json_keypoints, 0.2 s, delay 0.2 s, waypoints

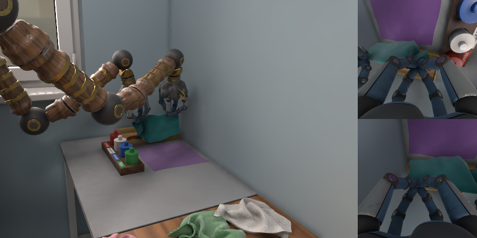R 849 55 940, 24 29 -93, -54 83 12, 8, tips 0 -15 175, 13 -2 174, -1 12 174, -12 0 173. L 684 95 928, 31 8 -95, -80 -52 -31, 6, tips 0 14 175, 12 2 175, -1 -11 174, -12 0 176. Base. Camera -47 -1023 1341, 63 72 -30, 76 -65 3
{"right": {"points": [820.1, 20.4, 1051.6, 856.3, 43.4, 938.6, 841.0, 66.8, 942.0], "thumb": [0.0, -15.4, 174.5], "index": [12.6, -1.6, 174.3], "middle": [-1.1, 12.4, 174.1], "ring": [-11.6, 0.3, 173.5]}, "left": {"points": [646.0, 85.8, 1041.9, 673.4, 88.7, 924.4, 693.8, 101.9, 932.3], "thumb": [0.0, 13.9, 175.2], "index": [12.5, 1.6, 175.2], "middle": [-1.4, -11.2, 174.2], "ring": [-11.9, 0.2, 175.6]}, "base": [0.0, 0.0, 0.000]}

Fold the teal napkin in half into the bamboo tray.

{"right": {"points": [814.7, 11.3, 1067.9, 848.7, 38.1, 955.6, 837.8, 54.7, 958.0], "thumb": [0.0, -13.9, 173.7], "index": [8.2, 0.3, 171.0], "middle": [0.2, 8.2, 171.0], "ring": [-8.3, 0.1, 170.9]}, "left": {"points": [639.6, 74.2, 1051.8, 670.5, 78.9, 935.5, 686.4, 89.2, 941.9], "thumb": [0.0, 10.7, 173.4], "index": [4.8, -0.4, 170.8], "middle": [-0.3, -5.3, 171.0], "ring": [-3.9, 0.1, 171.1]}, "base": [-0.1, 0.2, 0.000]}
